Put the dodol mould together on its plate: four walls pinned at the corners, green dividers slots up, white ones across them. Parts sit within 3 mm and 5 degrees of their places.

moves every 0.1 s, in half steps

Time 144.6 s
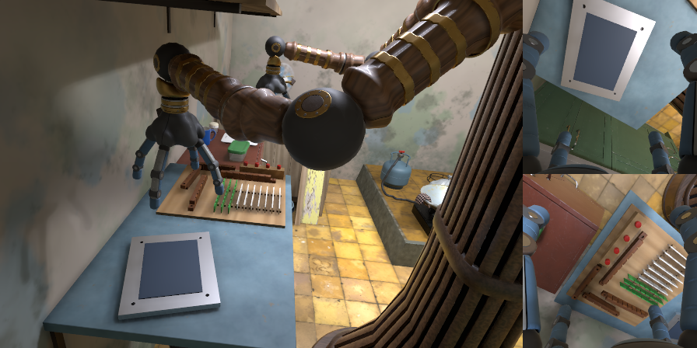C525 R515595600500600500477500403195t500390679i609500679m500609679r391500679e619532594 L454595434500600500522500597195t500610679i610500679m500390679r390500679e523530355

R502498496 L502498496
hold
R503496497
Re492504503 Le494504504
hold
Re489510504 Le492510503
Re489512506 Le490512502
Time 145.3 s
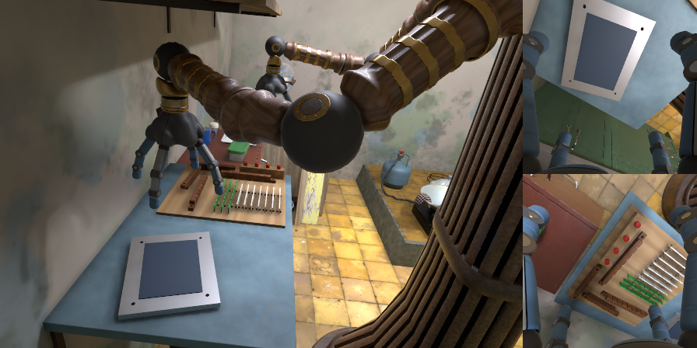C525 R515595600500600500477500403195t500390679i609500679m500609679r391500679e619534595 L454595434500600500522500597195t500610679i610500679m500390679r390500679e523532355

Re491514507 L503498497e490514502
R501494498e491512507 Le490512502
Re488516508 Le490516502
Re488520508 Le488518503
Re487520510 Le486520503
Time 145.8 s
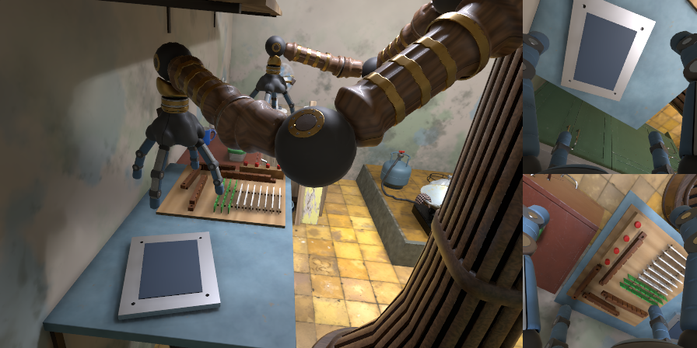C525 R515595600500600500477500403195t500390679i609500679m500609679r391500679e619539597 L454595434500600500522500597195t500610679i610500679m500390679r390500679e521537354

Re487520510 Le486520503
Re487522510 L503498499e486522503
Re487524510 Le486522503
Re485524509 Le486522503
Re485522509 Le486522503
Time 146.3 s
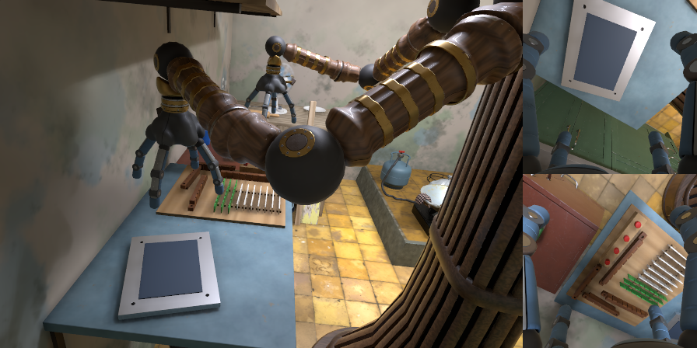C525 R515595600500600500477500403195t500390679i609500679m500609679r391500679e618546599 L454594434500600500522500597195t500610679i610500679m500390679r390500679e519543353

Re485520511 Le487522505
Re485520509 Le487522505
Re485520509 Le487520505
Re485520509 Le486520503
Re485522509 Le486520503
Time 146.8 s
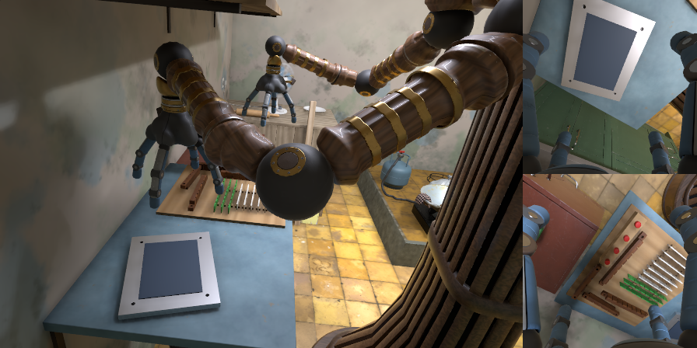C525 R515595600500600500477500403195t500390679i609500679m500609679r391500679e616552602 L454595434500600500522500597195t500610679i610500679m500390679r390500679e516550353

Re485522509 Le485522504
Re483522508 Le487522505
Re483520508 Le487520505
Re483518508 Le487520505
Re485520509 Le487520505
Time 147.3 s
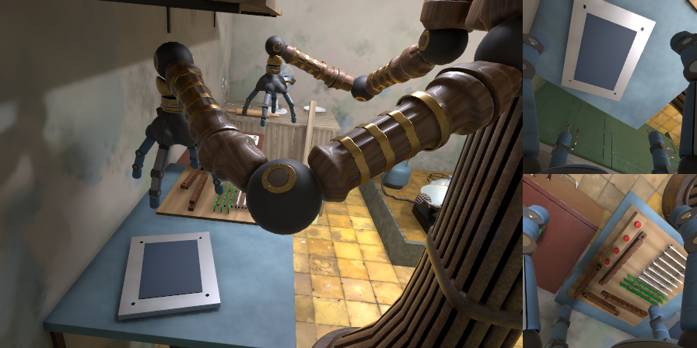C525 R515595600500600500478500403195t500390679i609500679m500609679r391500679e614558604 L454595434500600500522500597195t500610679i610500679m500390679r390500679e513556353

Re483520508 Le487520505
Re483518508 L501500498e487518505
Re484518506 Le487518505
Re486514507 Le489516506
R502500496e487510505 Le491512505
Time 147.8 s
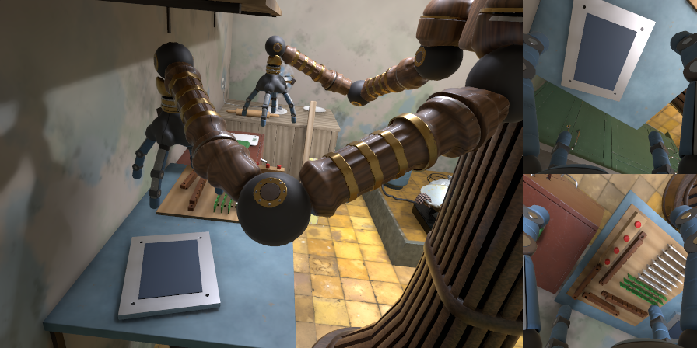C525 R515595600500600500477500403195t500390679i609500679m500609679r391500679e612563607 L454595434500600500523500597195t500610679i610500679m500390679r390500679e510562354

R502500496e489506504 Le494508504
Re491502505 Le494508504
L503502497
Re492500503 Le496504505
hold
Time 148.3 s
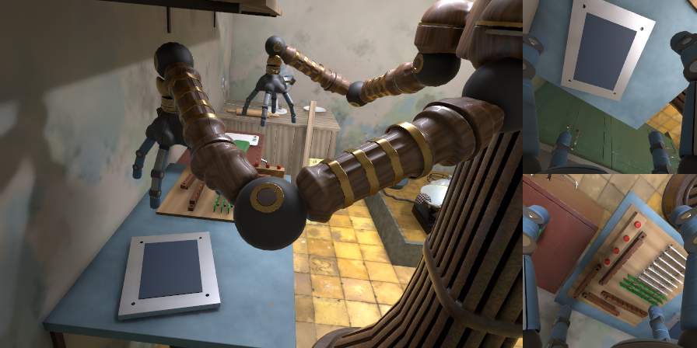C525 R515595600500600500478500403195t500390679i609500679m500609679r391500679e611564608 L454595434500600500522500597195t500610679i610500679m500390679r390500679e509564354

hold
hold
L502500496
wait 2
R521498487t500502500i498500500m500498500r502500500e514490508 L513508514500506500500t500498500i498500500m500502500r502500500e495492502
R541496474t500504501i494500502m500494502r506500502e536478518 L530518532500512500500t500492500i492500500m500508500r508500500e489480500
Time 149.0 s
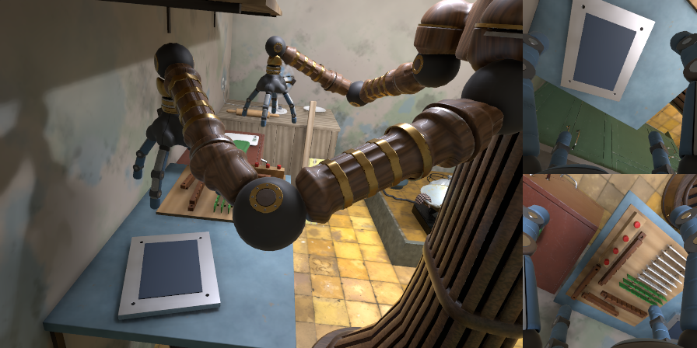C525 R516595599500600500477500403195t500391679i609500679m500609679r391500679e613564609 L455596435500600500524500597195t500609679i609500679m500391679r391500679e508563354

R564492462t500514503i480500505m500480505r520500505e558460527 L546524550500518500500t500488500i488500500m500512500r512500500e486462498
R581488452t500503500i497500500m500497500r503500500e574440531 L554530562502524501500t500489500i489500500m500511500r511500500e480446500
R590488447t500501499i500500498m500500498r500500498e582424531 L559536571502526501500t500492500i489500500m500511500r511500500e476442511
R592490443t500498498i505500497m500505497r495500497e582414526 L560540573503526499500t500495500i489500500m500511500r511500500e480474533
R592492443t500501499i500500498m500500498r500500498e580404521 L562540574503526499500t500495500i489500500m500511500r511500500e487506546
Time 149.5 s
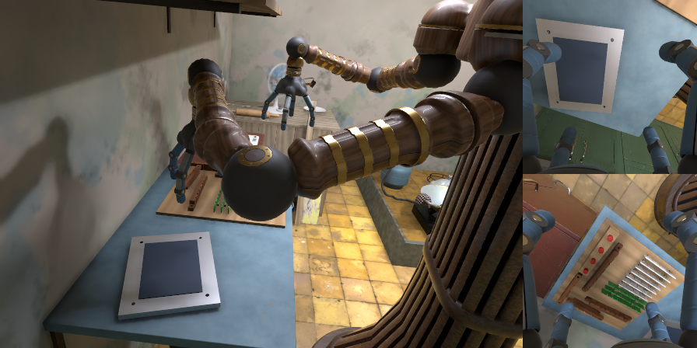C525 R534593588499600501477501403184t500397680i601500680m500601680r399500680e634547616 L468604451499600499542501591169t500595679i594500679m500406679r406500679e504552356

R594492442t500504499i497500499m500497499r503500499e579402514 L562542574503528499500t500494500i489500500m500511500r511500500e490520554
R594490442t500506500i497500500m500496500r504500500e573438503 L560540573502528501500t500493500i489500500m500511500r511500500e491520557
R594490442t500505500i496500500m500496500r504500500e566480493 L562540574502528501500t500492500i489500500m500511500r511500500e492520560
R589490445t500503500i495500500m500495500r505500500e560500491 L563540577501526498500t500492500i489500500m500511500r512500500e494520565
R582492450t500504500i493500500e552504490 L561538576501526498500t500491500i488500500m500512500r512500500e495520567
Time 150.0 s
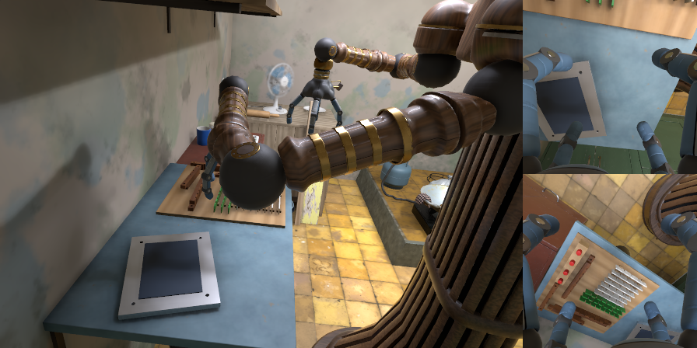C525 R559591573499600501477501403174t500404679i597500679m500597679r403500679e655533617 L484615472500600500564500577142t500585679i577500679m500423679r423500679e501557372

R562494461t500507500i496500500m500496500r504500500e539502491 L557536570502526501500t500491500i488500500m500512500r512500500e497518564
R543496471t500502500i496500500m500495500r505500500 L553536564502524501500t500491500i488500500m500512500r512500500e499516558
R522496483t500501500i496500500 L540526550502518501500t500491500i488500500m500512500r512500500
Rt500501500m500496500r504500500 L528518531502512501500t500490500i488500500m500512500r512500500
R502498496t500503500m500498500r502500500 L515508515503506499500t500488500i488500500m500512500r512500500
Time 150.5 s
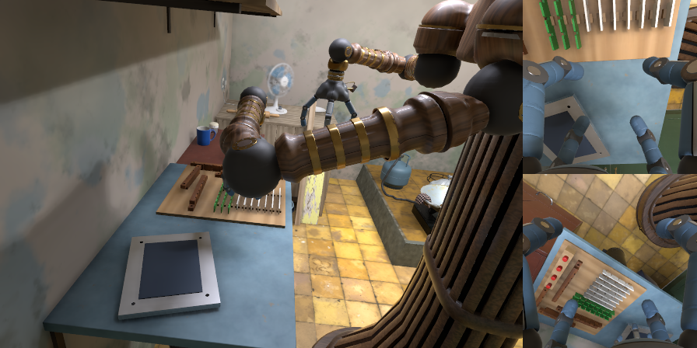C525 R571590566500600500477500403162t500409679i590500679m500590679r410500679e662534615 L498625490500600500579500561107t500569679i558500679m500442679r442500679e501561386

Ri494500501m500494501r506500501 Lt500488500i487500500m500513500r513500500
Rt500507501i486500501m500486501r514500501 Lt500488500i487500500m500513500r513500500
Rt500500501i499500500m500498500r502500500 Lt500487500i489500500m500511500r507500500
Rt500499500i505500499m500504499r496500499 Lt500487500i494500500m500506500r506500500
Rm500508499r492500499 Lt500487500i497500500m500503500r504500500
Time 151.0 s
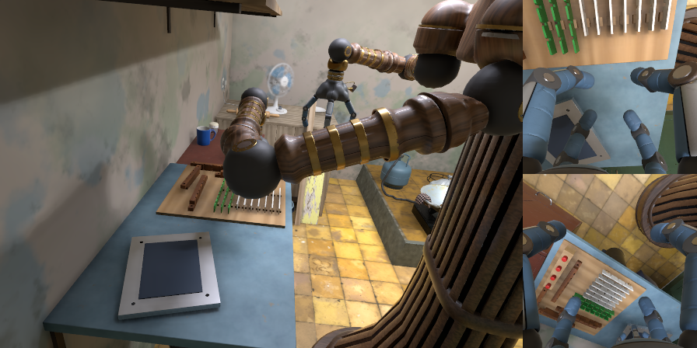C525 R571590566500600500478500403149t500413680i582500680m500582680r418500680e662534615 L499625491500600500580499560074t500551679i542500679m500458679r457500679e501561386

R503498497 L502498496t500497499i494500498m500506498r507500498
R504496495 L502498494t500491496i484500494m500516494r517500494
Lt500499500i499500500m500501500r501500500
R502498496 L503498497t500492498i494500498m500506498r506500498
Lt500503502i509500503m500491503r491500503
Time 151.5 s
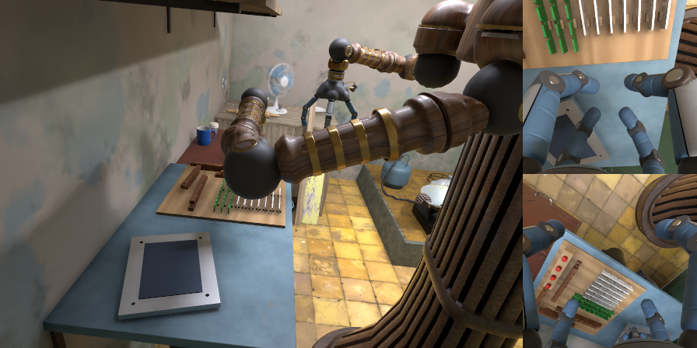C525 R572590565500600500477500403157t500411679i589500679m500588679r412500679e662534615 L499625490500600501580499560054t500540678i533500677m500467677r467500677e501561386

Lt500500501i506500502
B501498500
Lm500497501 B504491500
B508482500
B511473500
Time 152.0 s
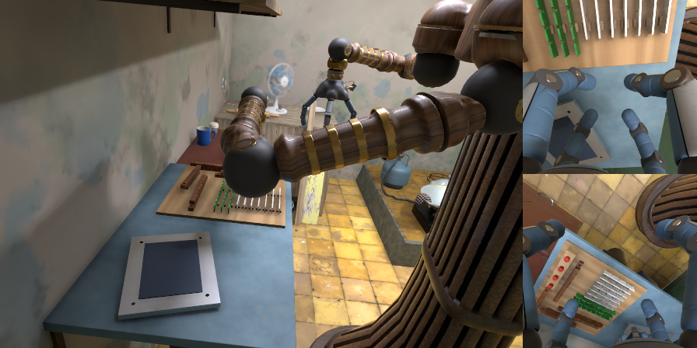C525 R571590567500600500478500403157t500411679i589500679m500588679r412500679e661534619 L499625492500600501580499560060t500540679i539500679m500460679r460500679e500561390

B515464500
B518457501
B520452501
B522448500
B523446500
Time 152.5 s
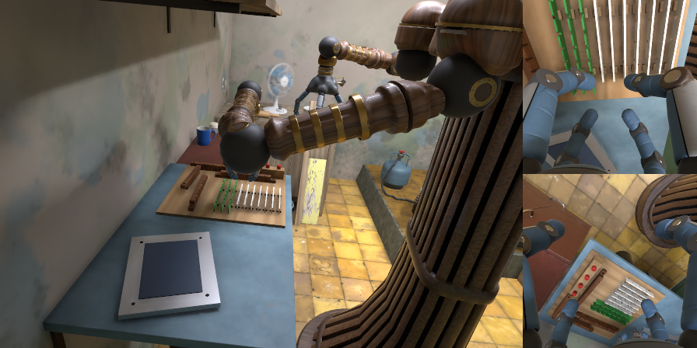C525 R566590595500600500478500403157t500411679i589500679m500588679r412500679e657534645 L494625520500600501580499560060t500540679i539500679m500460679r460500679e496561416

B523446500
B522447500
B521450500
B519455501
B516461501
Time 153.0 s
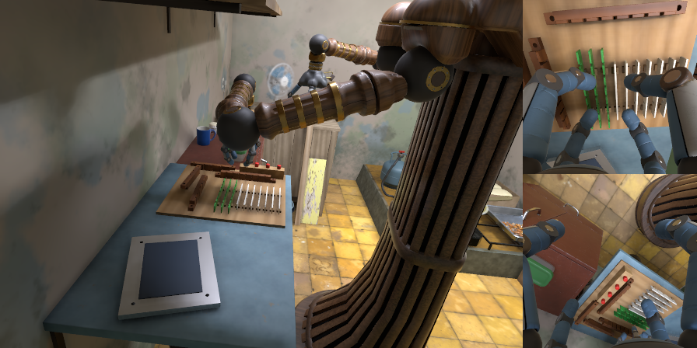C525 R561590625500600500478500403157t500411679i589500679m500588679r412500679e651534675 L488625550500600500580500561060t500540679i539500679m500460679r460500679e491561445

B513468500
B510477500
B506486500
L501498494
hold
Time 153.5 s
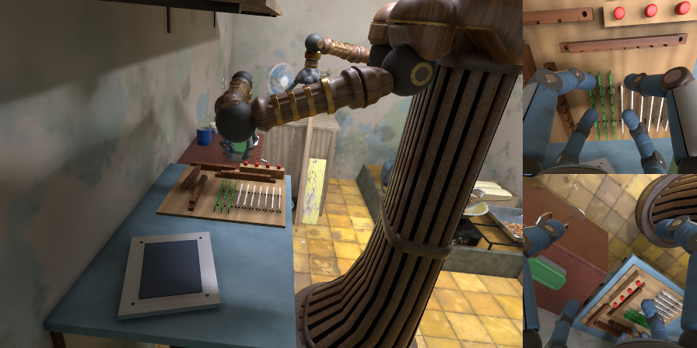C525 R559590637500600500478500402157t500411679i589500679m500588679r412500679e649533687 L486625562500600500580500561060t500540679i539500679m500460679r460500679e489561456

hold
hold
hold
hold
hold
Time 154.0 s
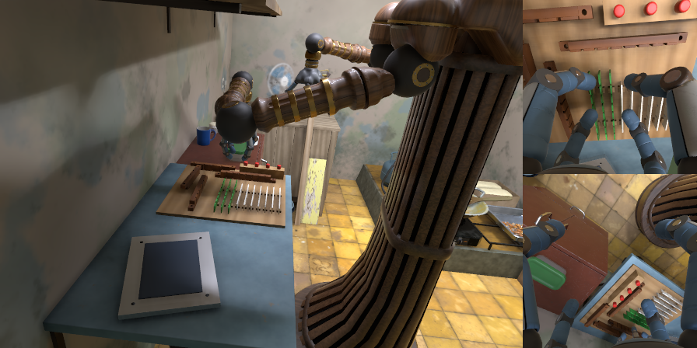C525 R559590636500600500478500402157t500411679i589500679m500588679r412500679e649534686 L486625561500600500580499561060t500540679i539500679m500460679r460500679e489561457

hold
hold
L485502485t500497500i496500500m500504500r503500500
L466508472500498500500t500495500i495500500m500505500r505500500
L446514459500494500500t500495500i495500500m500505500
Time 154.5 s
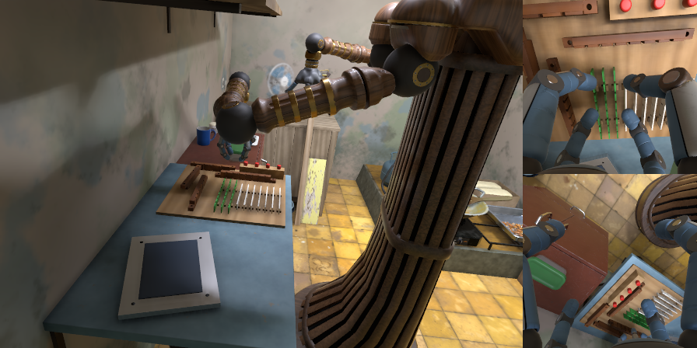C525 R559590637500600500478500402157t500411679i589500679m500588679r412500679e649534686 L482626559500600500579499561055t500537679i537500679m500463679r462500679e489561454

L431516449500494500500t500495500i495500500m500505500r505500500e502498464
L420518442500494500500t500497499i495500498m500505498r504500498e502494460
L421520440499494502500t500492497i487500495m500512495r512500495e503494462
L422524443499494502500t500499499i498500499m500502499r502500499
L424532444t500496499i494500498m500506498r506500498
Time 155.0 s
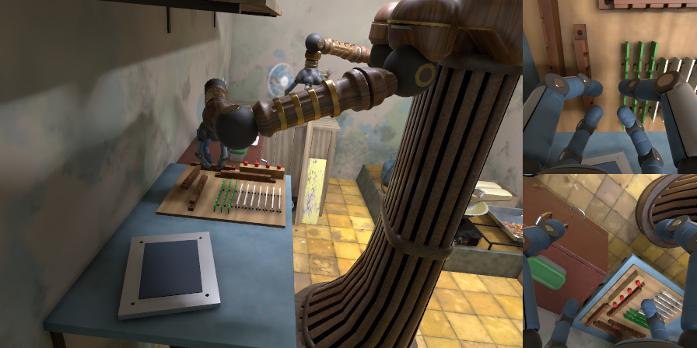C525 R559590636500600500478500402157t500411679i589500679m500588679r412500679e649534686 L461632544501600500575500566037t500529677i526500676m500473676r472500676e490561444

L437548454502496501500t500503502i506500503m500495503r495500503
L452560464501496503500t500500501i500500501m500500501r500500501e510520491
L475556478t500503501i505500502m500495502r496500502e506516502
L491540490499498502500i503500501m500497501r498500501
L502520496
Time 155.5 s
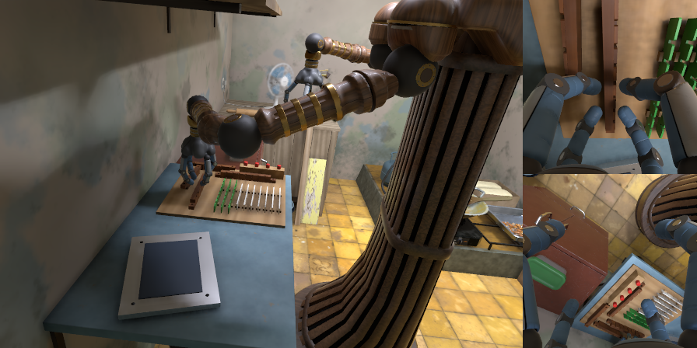C525 R559590636500600500478500402157t500411679i589500679m500588679r412500679e649534686 L450645536500600500574500567042t500531678i530500678m500470678r470500678e492566441

L503506497
hold
hold
L502494516
L502492536
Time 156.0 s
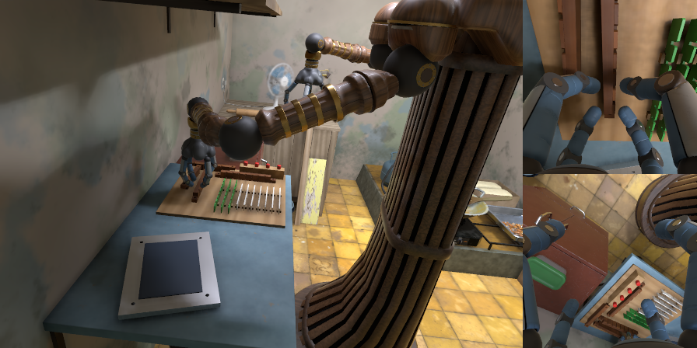C525 R559590636500600500478500402157t500411679i589500679m500588679r412500679e649534686 L450647537500600500573500568045t500532678i532500679m500468679r468500678e493566442

L504490552
L503492558e488490558
L504500547
L502510527
L501508509
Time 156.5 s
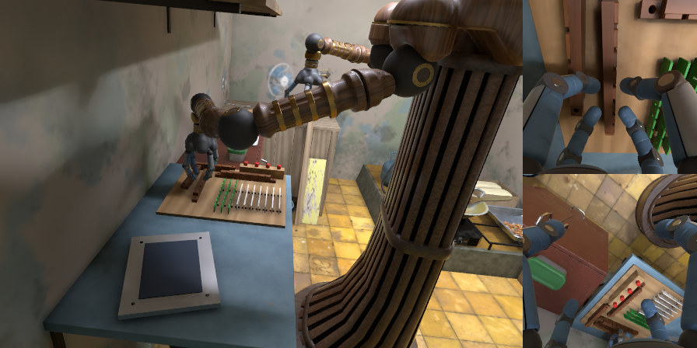C525 R559590637500600500478500402157t500411679i589500679m500588679r412500679e649534686 L450646551500600499573500568045t500532678i532500679m500468679r468500678e491565455

L502502501
hold
hold
hold
hold
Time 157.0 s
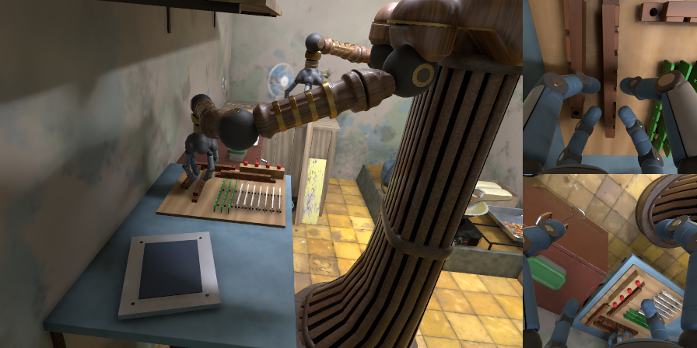C525 R559590637500600500478500402157t500411679i589500679m500588679r412500679e649534686 L450647551500600500574500568045t500532678i532500679m500468679r468500678e491565455

L502514501
L503528503
L504534502
L501530498t500498500i498500500m500502500r502500500
L502518496t500496500i495500500m500504500r504500500
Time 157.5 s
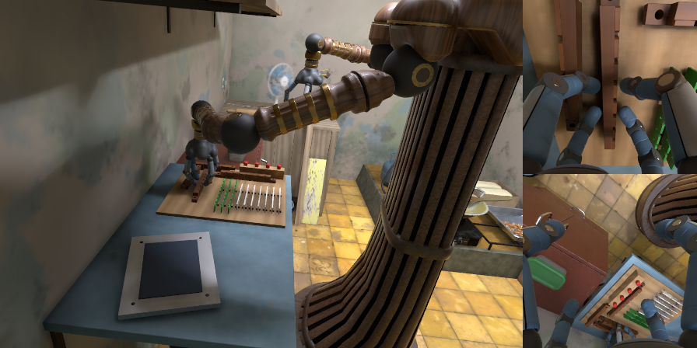C525 R559590637500600500478500402157t500411679i589500679m500588679r412500679e649534686 L450654552500600500574500568044t500532678i531500679m500468679r469500678e492569457

L502504496m500505500
Lt500496500i496500500m500505500r504500500
Lt500496500i495500500m500505500r504500500
Li495500500m500505500r504500500
Lt500501500i499500500m500501500r501500500
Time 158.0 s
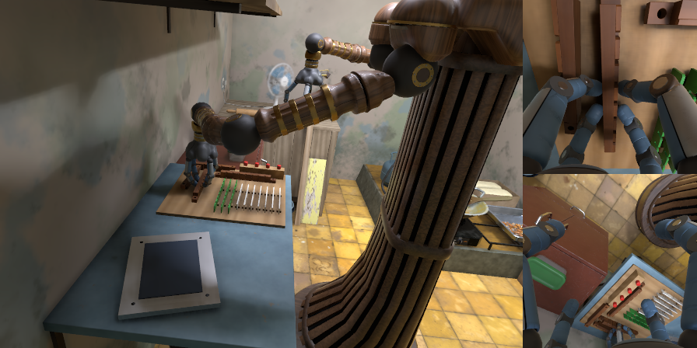C525 R559590637500600500478500402157t500411679i589500679m500588679r412500679e649534686 L450655552500600500574500568033t500527679i525500680m500474679r473500679e492569457

Lt500498498i495500497m500505497r505500497
Lt500495497i492501495m499508495r509499495
Lr508499496
L501494498t500495498m498506497
L501478498e493484501
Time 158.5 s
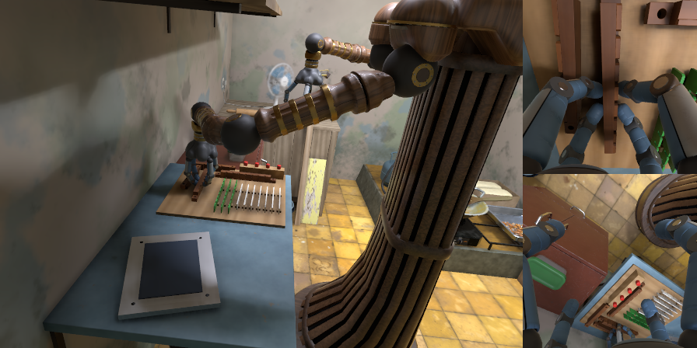C525 R559590637500600500478500402157t500411679i589500679m500588679r412500679e649534686 L450654552500600500574500568030t500526678i523499678m501476678r475501678e492569457

L501460494i495502498e491476496
L498450473500498500500e492478477
L493450449e495480455
R502498496 L487466414500496500500i494503497r506498497e504492430
L482484386500492500500e514500410
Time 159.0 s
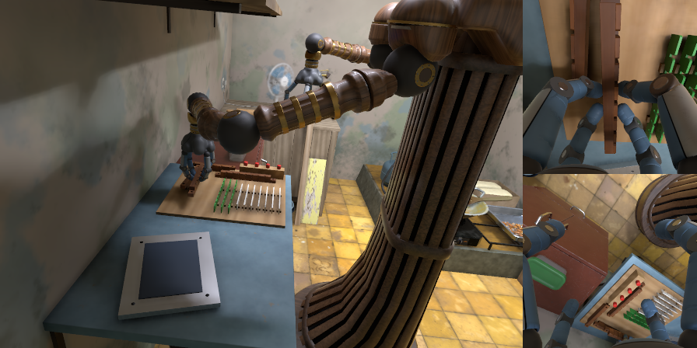C525 R559590637500600500478500402157t500411679i589500679m500588679r412500679e649534686 L448643538499600500572501570030t500526678i524499678m501477678r475501678e491564445

L481496372501492498500e521502405
L481498372501492498500e526500409
L480498374498492499500e530500415
L480498374498492499500i494504497m497505498r506497497e532498420
L480498374498492499500e534496421
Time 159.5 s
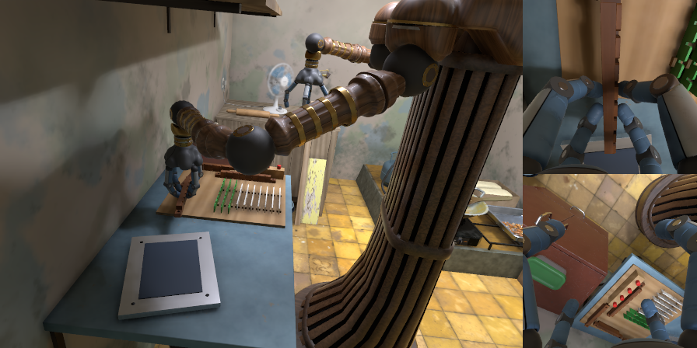C525 R559590637500600500478500402157t500411679i589500679m500588679r412500679e650534686 L442643503500600500566500575030t500526678i524500678m501476678r475501678e499565419

L481498372500492500500e533494427
L481498372500492500500e536494431
L479498371500492500500e536492437
L478500373498492499500e535492443
L480498374498492499500t500495498i494505497m496505498e535490448
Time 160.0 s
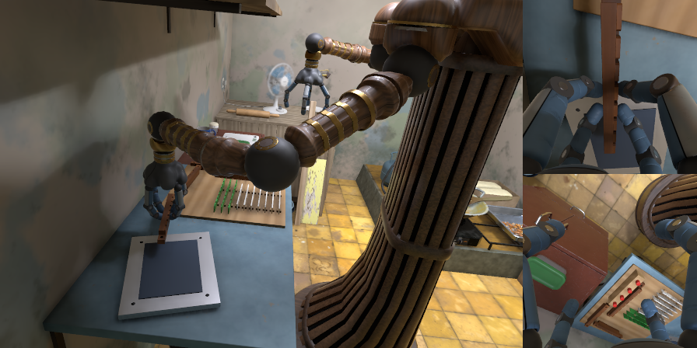C525 R559590636500600500478500402157t500411679i589500679m500588679r412500679e650534686 L436643472500600500561500579030t500526678i524500678m501476678r475501678e511563398

L482498375500492500500e536490450
L480498374500492500500e534490456
L480500374498492499500e528490464
L479500376498492499500e527488468
L482508386499494502500e522492475
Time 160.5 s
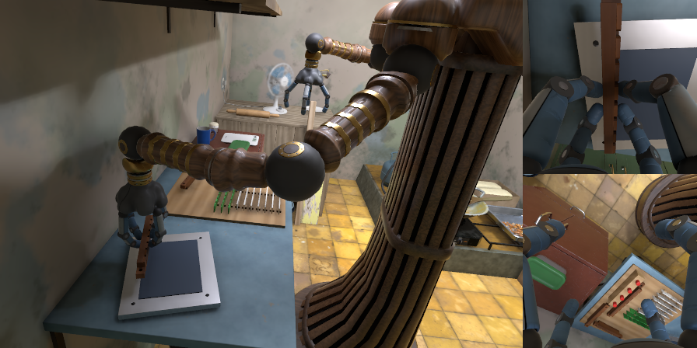C525 R559590636500600500478500402157t500411679i589500679m500588679r412500679e649534686 L430644434500600501554499584030t500526678i524500678m501476678r475501678e520560386

L485516402499494502500e516498483
L492526438
L497528471
L501518492
L502504501
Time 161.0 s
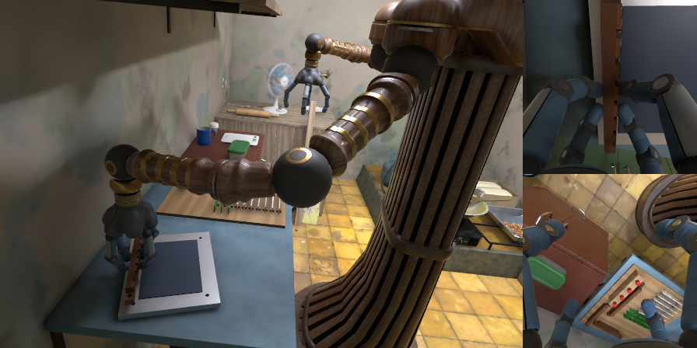C525 R559590636500600500478500402157t500411679i589500679m500588679r412500679e649534686 L427650422500600501553500585030t500526678i524500678m501476678r475501678e523562383

Lm495505498r507496498
hold
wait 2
L502498501
hold
L504498502
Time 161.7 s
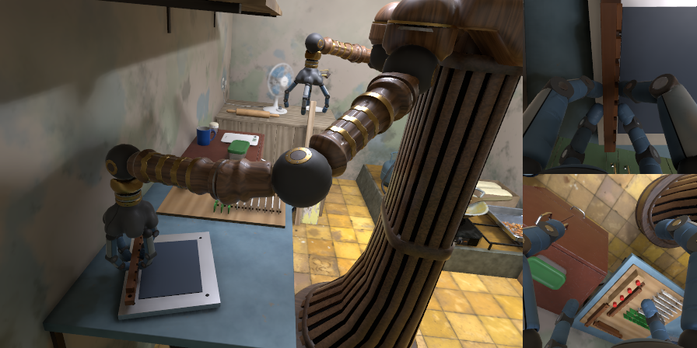C525 R559590636500600500478500402157t500411679i589500679m500588679r412500679e649534686 L428650423500600500552500585030t500526678i524500678m500476678r475501678e523562384

hold
L502498501
Li495505498r507496496
L502500501501498498500
L503506499500498496500
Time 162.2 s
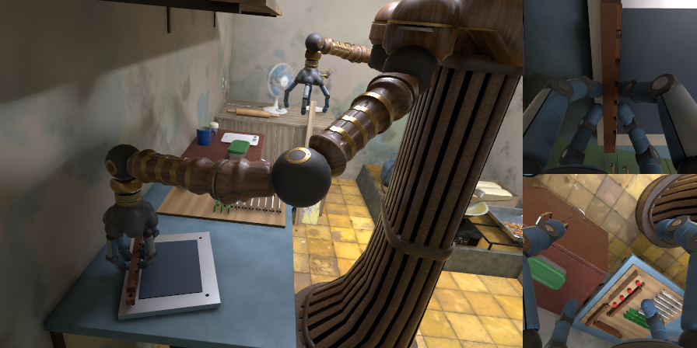C525 R559590636500600500478500402157t500411679i589500679m500588679r412500679e649534686 L428650423501600500552499586030t500526678i524500678m500476678r475501678e523562384

L504510500
L504510502
L504506502
L503504499
L503502499
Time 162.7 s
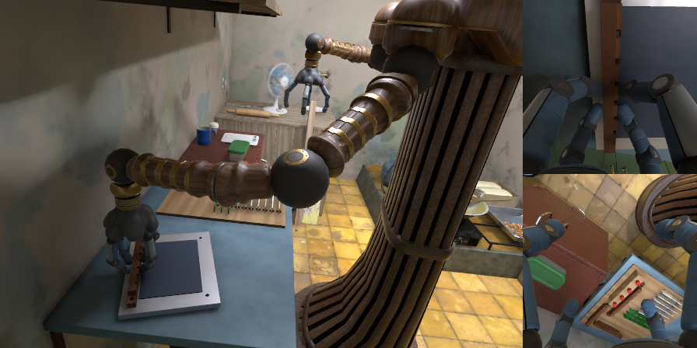C525 R559590636500600500478500402157t500411679i589500679m500588679r412500679e649534686 L428653423502600500552499586030t500526678i524500678m500476678r475501678e523563385

L502502501
hold
hold
hold
L503500499t500498499i497503499m498503499r504498499
Lt500499500i499500500m500501500r501500500
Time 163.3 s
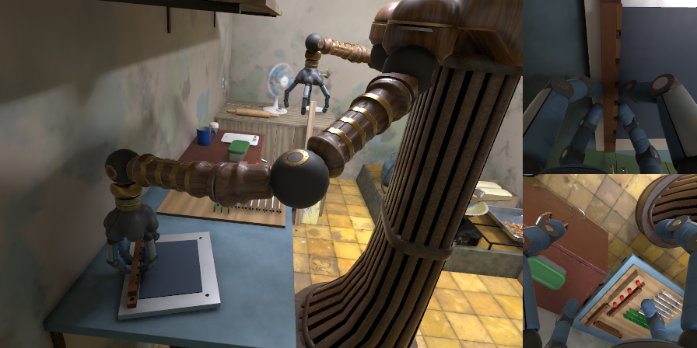C525 R559590636500600500478500402157t500411679i589500679m500588679r412500679e649534686 L428653423502600500552499586030t500526678i524500678m500476678r475501678e523564385

Lt500501500i501500500m500499500r499500500
Lt500502500i502500500m500498500r498500500
Lt500503500i503501500m499497500r497499500
Lt500503500i503501500m499496500r497499500
Lt500503500i503501500r497499500
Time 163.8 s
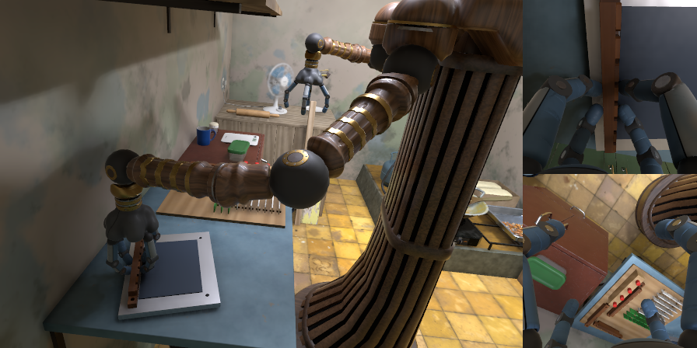C525 R559590636500600500478500402157t500411679i589500679m500588679r412500679e649534686 L428653423502600500552499586035t500529678i526499678m501474678r473501678e523564385

Lt500501500
Li503500500m500497500r498500500
Lt500501500i503500500r498500500
L503486499
L503466499t500501501i502500501m500498501
L509454519500506500500t500501501i502500501r499500501e492476494
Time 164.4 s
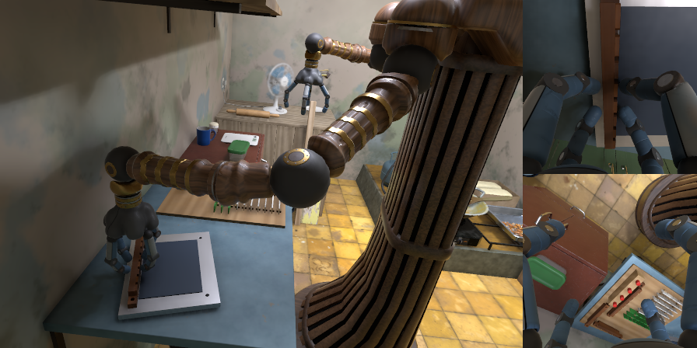C525 R559590636500600500478500402157t500411679i589500679m500588679r412500679e649534686 L428651423502600500552499586042t500531678i531500678m500469678r469500678e523562384

L524456556500518500500e490478498
L537468587500530500500e489488504
L544484606500538500500e483498514
L548494616500542500500e477504523
L550498617501542498500e475506528
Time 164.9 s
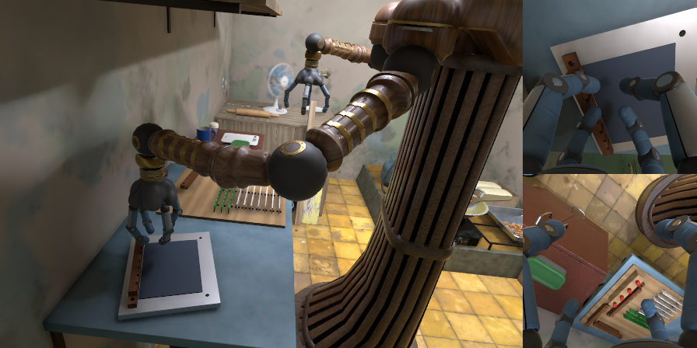C525 R559590636500600500478500402157t500411679i589500679m500588679r412500679e649534686 L436643443501600499571500570044t500532679i532500679m500468679r468500679e520559385

L549500614501542498500e471506533
L548500616501542498500e466504538
L548500616503540499500e462502543
L548498616502540501500
L549498614502540501500
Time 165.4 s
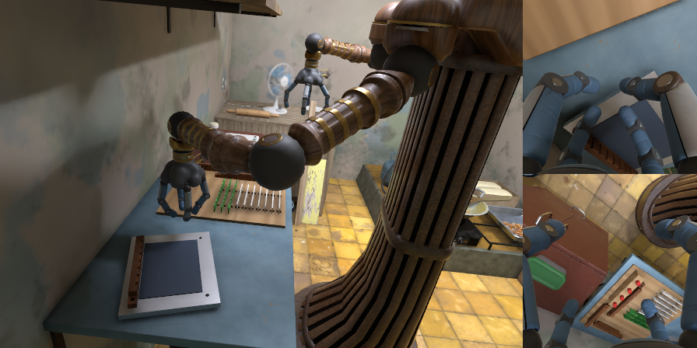C525 R559590636500600500478500402157t500411679i589500679m500588679r412500679e649534686 L449643475501600499593500537044t500532679i532500679m500468679r468500679e511560396

L551498615501542498500e456504562
L549498614501542498500e453498569
L546498616502542501500e456500573
L548500616502540501500e458502578
L549500614503540499500e459502585
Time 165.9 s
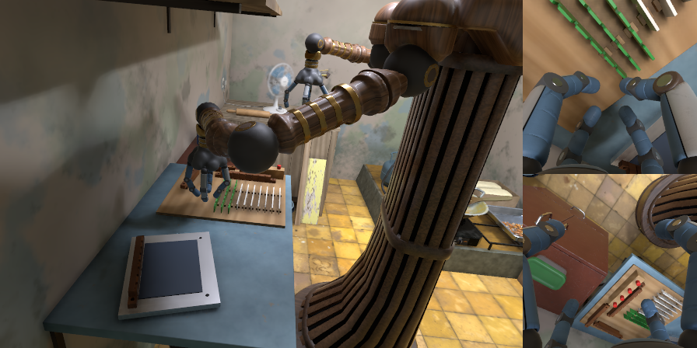C525 R559590637500600500478500402157t500411679i589500679m500588679r412500679e649534686 L464643511500600499600500494044t500532679i532500679m500468679r468500679e499561414

L549498614503542499500e462500588
L548498612502542501500e464498594
L548498612502540501500e468498600
L547498614503540499500e473498604
L549498614503542499500e479498606
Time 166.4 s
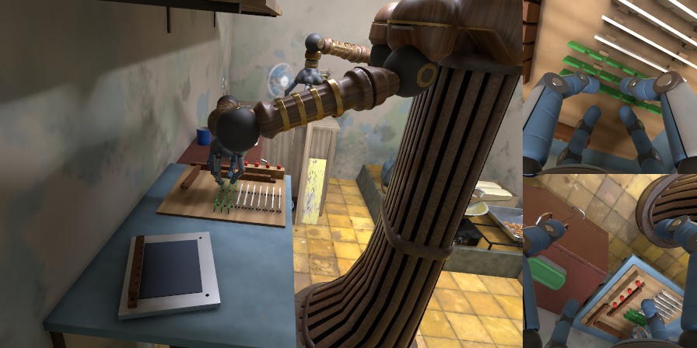C525 R559590637500600500478500402157t500411679i589500679m500588679r412500679e649534686 L477643543500600499590499456044t500532679i532500679m500468679r468500679e490560441

L550498613502542501500e485498611
L546500607502538501500e491496607
L541504598502534501500e497498599
L532510577502528501500e503502580
L523516549502518501500e506506553
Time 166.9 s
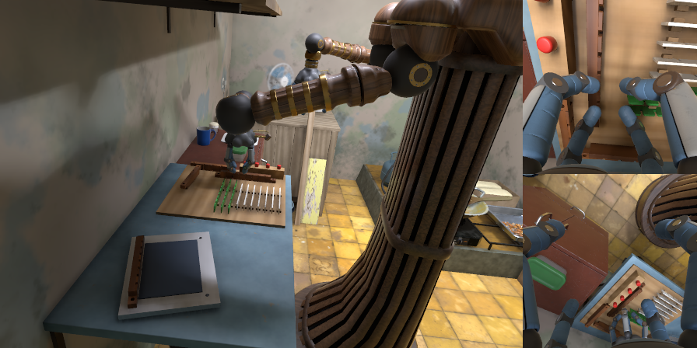C525 R559590637500600500478500402157t500411679i589500679m500588679r412500679e649534686 L488645571500600499570499428044t500532679i532500679m500468679r468500679e488559468

L512516523503510499500
hold
L502500496502500501500
hold
L503498499
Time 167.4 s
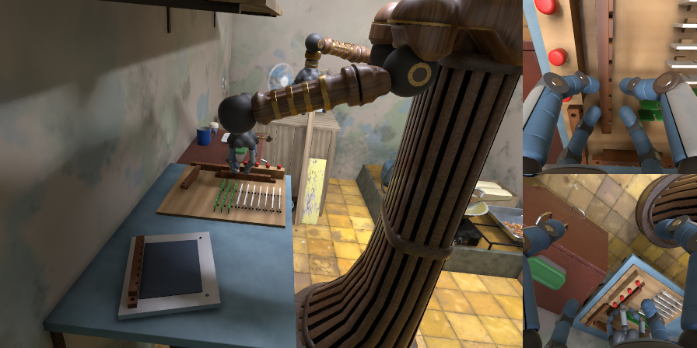C525 R559590636500600500478500402157t500411679i589500679m500588679r412500679e649534686 L490647574500600500566500425044t500532679i532500679m500468679r468500679e489560471

L502502501
L500508500
L501514498
L502514496
L501510494
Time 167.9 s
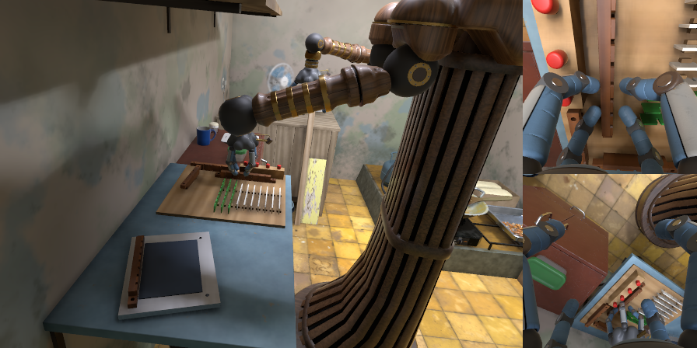C525 R559590637500600500478500402157t500411679i589500679m500588679r412500679e649534686 L490650575500600500566500425044t500532679i532500679m500468679r468500679e489561472

L499504487
L501500483
L502498481
L502500481m499499500
L500500480
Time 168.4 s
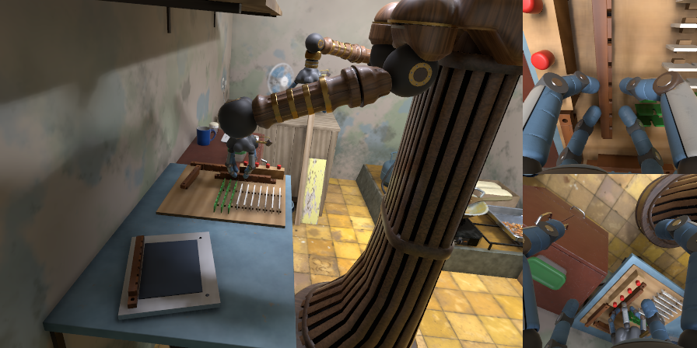C525 R559590637500600500478500402157t500411679i589500679m500588679r412500679e649534686 L489651571500600500566500425044t500532679i532500679m500468679r468500679e489562468

L500496485
L502490494e497490503
L501486503
L501484509
L503488508
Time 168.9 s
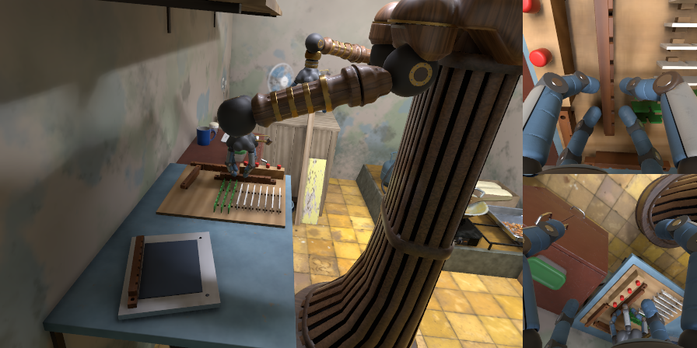C525 R559590637500600500478500402157t500411679i589500679m500588679r412500679e649534686 L489648571500600500566500425045t500532679i532500679m500467679r468500679e489560468

hold
hold
hold
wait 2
L502500496
hold
